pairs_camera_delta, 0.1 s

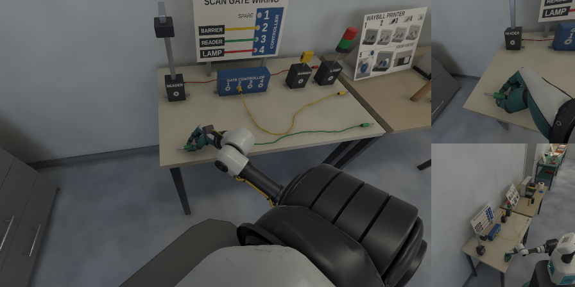R -95 7 701, -71 51 50, -17 -80 57, 4, tips 15 31 124, 16 58 126, 6 44 68, -10 40 60, -21 40 54. Base. Head -40 52. Camera 612, 3 -59 -81

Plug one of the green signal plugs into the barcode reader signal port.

position x=-3 y=-20 z=-10 rotation rx=-1.8 ry=+1.9 rz=+4.9 grip=-4 thumb thumb_x=+1 thumb_y=+5 thumb_z=-2 index index_x=+1 index_y=-6 index_z=-2 middle middle_x=+0 middle_y=+0 middle_z=-1 ring ring_x=+0 ring_y=+2 ring_z=-1 little little_x=+0 little_y=+0 little_z=+0 | base forward=+0 left=+0 turn_left=+0.0 | head pan=+0.1 tilt=+0.0
